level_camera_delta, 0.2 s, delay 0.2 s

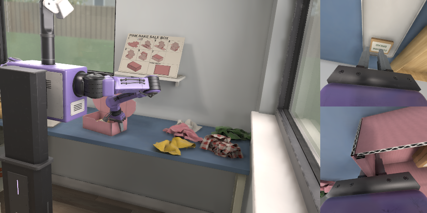R -212 605 1679, 19 93 32, -87 1 49, 13. L -639 537 1993, 5 97 25, -98 0 20, 26. Base. Camera 629, 2 25 97, 100 -7 0

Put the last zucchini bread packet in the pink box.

R500500500500500499495 L475507540501494500500 B500500500
